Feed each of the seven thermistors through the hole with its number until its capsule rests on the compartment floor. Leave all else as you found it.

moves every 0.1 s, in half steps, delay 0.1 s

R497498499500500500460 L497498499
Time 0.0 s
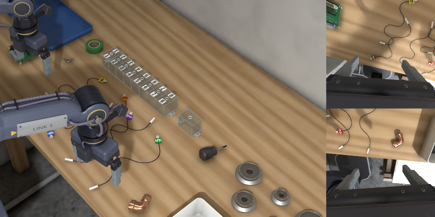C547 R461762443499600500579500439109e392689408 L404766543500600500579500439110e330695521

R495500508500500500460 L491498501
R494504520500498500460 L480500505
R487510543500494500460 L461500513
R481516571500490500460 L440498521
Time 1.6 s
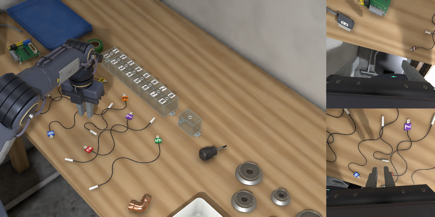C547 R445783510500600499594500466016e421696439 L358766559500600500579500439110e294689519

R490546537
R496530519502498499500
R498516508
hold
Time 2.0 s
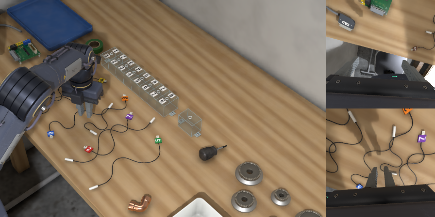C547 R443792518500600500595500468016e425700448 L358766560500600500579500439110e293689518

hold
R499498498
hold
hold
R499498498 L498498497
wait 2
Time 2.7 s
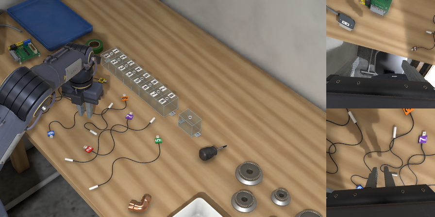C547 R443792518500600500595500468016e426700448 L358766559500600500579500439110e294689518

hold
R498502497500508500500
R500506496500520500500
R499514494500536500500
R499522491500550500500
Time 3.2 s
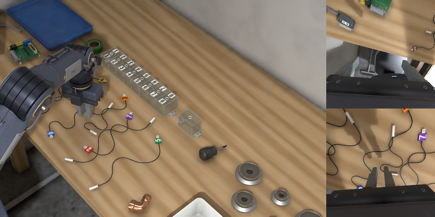C547 R443793517500600500593500462016e425700448 L358766559500600500579500439110e293689518

R499526491500550500500
R499526494500540500500
R500522496500524500500
R498518497500510500500
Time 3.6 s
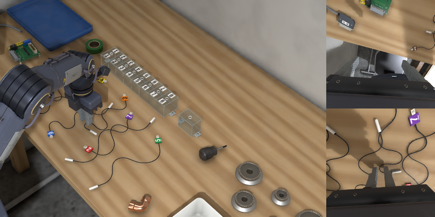C547 R443798516500600500575500434016e425700450 L358766559500600500579500439110e293689518

R499510498
hold
hold
R500502500500500500497
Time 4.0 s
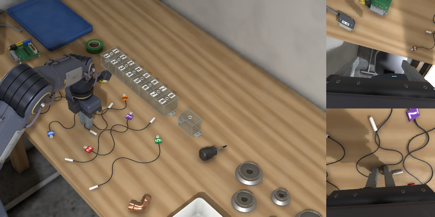C547 R443800516500600500572500430016e425701451 L358766559500600500579500439110e293689518

hold
hold
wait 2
R499502498502500499497
hold
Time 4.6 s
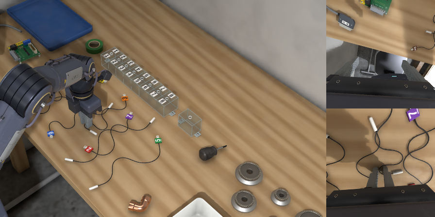C547 R443800516500600499572500430013e425701451 L358766559500600500579500439110e293689518

R499502498500498500497
hold
R497502499500500500497
hold
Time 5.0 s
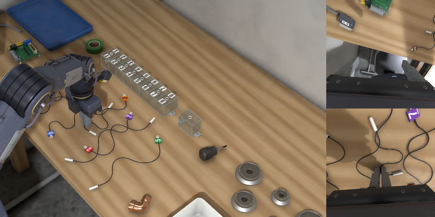C547 R443800516500600500572500431004e425701451 L358766559500600500579500439110e293689518

hold
R499500498
R501490502502500496500
R503476505505502490500
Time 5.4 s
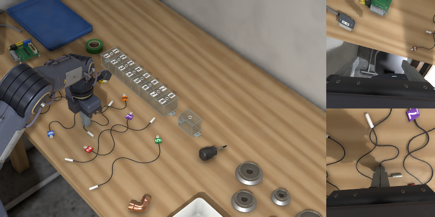C547 R443800516500600500572500430000e425701451 L358766559500600500579500439110e293689518

R505450511509506480500
R508430516514508473500
R515420528517512466500
R523420540519516462500
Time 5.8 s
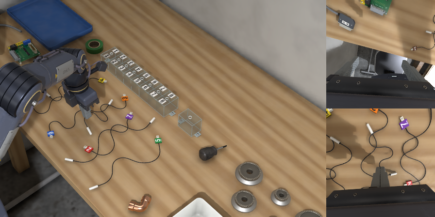C547 R445791518513599506569495428000e420696447 L358766559500600500579500439110e293689518

R530426559524520459500
R538436573528524459500
R545454583529526460500
R551464593535526462500e487512567
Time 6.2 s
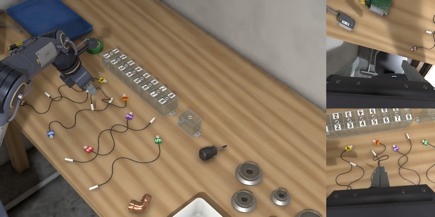C547 R451776530542589518555490417000e413693448 L358766559500600500579500439110e293689518

R551468598538524462500
R552470595537522465500
R548474592538520467500
R546482585536518471500
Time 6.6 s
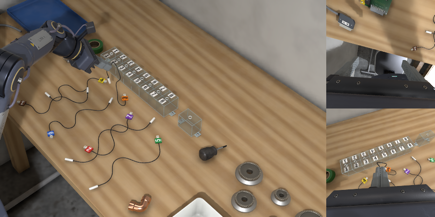C547 R462769550567569528538500408000e409696463 L358766559500600500579500439110e293689518

R540490572531512474500
R536500562526510477500
R528508549520506483500
R519514535514504489500
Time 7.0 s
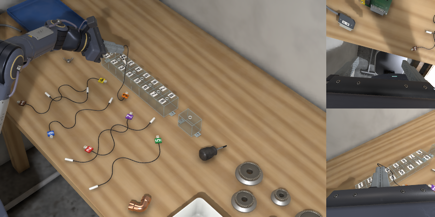C547 R470767567581547533530515406000e405704479 L358766559500600500579500439110e293689518

R513512520507502493500
R508510514504500495500
R505504504503500498500
hold
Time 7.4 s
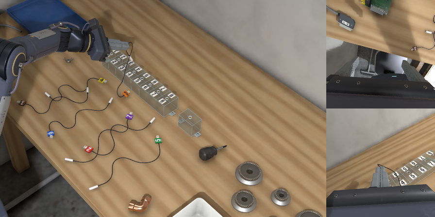C547 R473769573585540535529520406000e404709485 L358766559500600500579500439110e293689518

hold
hold
hold
hold
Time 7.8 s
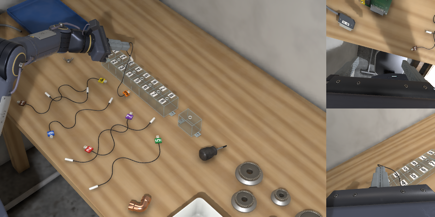C547 R473770573585540535529521407000e404709486 L358766559500600500579500439110e293689518

hold
hold
hold
hold
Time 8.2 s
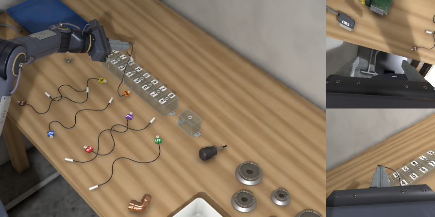C547 R473770573585540535529521407000e404709486 L358766559500600500579500439110e293689518

hold
R499498498498500504500
R498498497496498509500
R499500494494496518500
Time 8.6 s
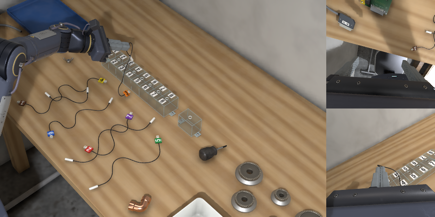C547 R473770573584541535529520406000e404709485 L358766559500600500579500439110e293689518

R497500492493494526500
R497500492490494530500
R495500492490494532500
R493500493490494530500
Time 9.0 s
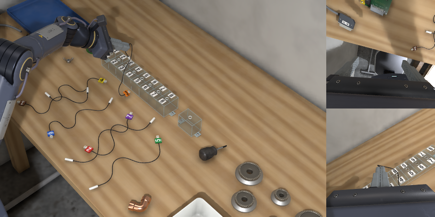C547 R473770572575556535529520406000e410707481 L358766559500600500579500439110e293689518

R496500493493492526500
R497500495496494519500
R500498496499498513500
R498498497499500506500
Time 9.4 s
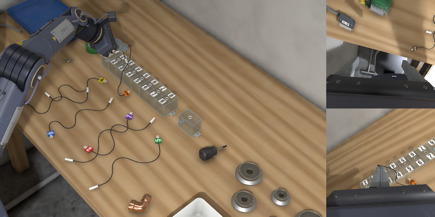C547 R472771571561571534529520406000e417708477 L358766559500600500579500439110e293689518

hold
hold
hold
hold
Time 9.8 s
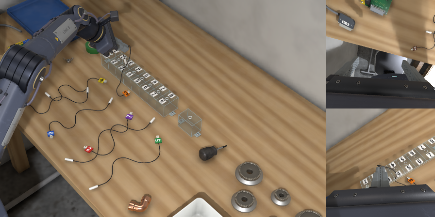C547 R472771570560573534529520406000e417708477 L358766559500600500579500439110e293689518

hold
hold
hold
hold
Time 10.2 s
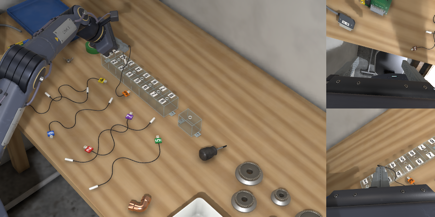C547 R472771570560573534529520406000e417708477 L358766559500600500579500439110e293689518

R499502498
R499504498
R501504497
R501504497
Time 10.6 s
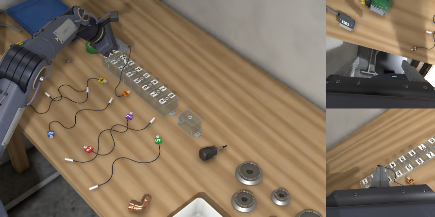C547 R472771570560573534529520406000e417708477 L358766559500600500579500439110e293689518

R501504497
R499506498
R500506500
R500504500
